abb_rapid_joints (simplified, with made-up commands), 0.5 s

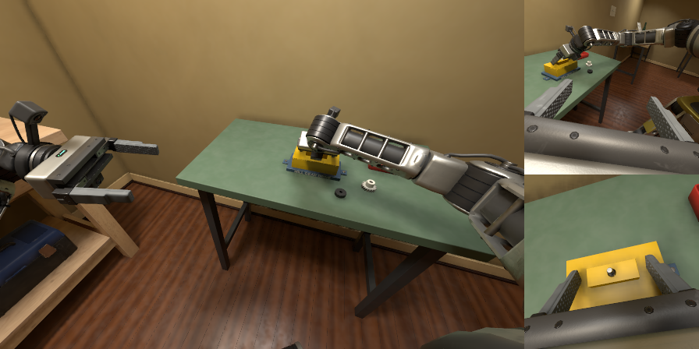R joints 60 50 -63 96 -152 83 76, 583 -352 71, 59 -41 -70, -57 -82 0, 95. L joints 41 36 -22 92 -54 86 -63, 429 110 215, -21 -97 -15, -97 22 -5, 110. Torso joints 341. Camera 121 -24 423, 73 -21 -65, -28 -96 0
T_ROB_R: MoveAbsJ [59.7,50.4,-62.9,96.2,-152.5,82.9,76.4], v10, fine, tool0;
T_ROB_R: g_MoveTo 95.3;
T_ROB_L: MoveAbsJ [41.1,36.1,-21.5,92.4,-54.2,86.2,-63.5], v10, fine, tool0;
T_ROB_L: g_MoveTo 110.0;
Set_torso [341.2];

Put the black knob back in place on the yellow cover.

T_ROB_R: MoveAbsJ [60.4,57.0,-59.1,104.8,-137.8,85.5,67.7], v100, fine, tool0;
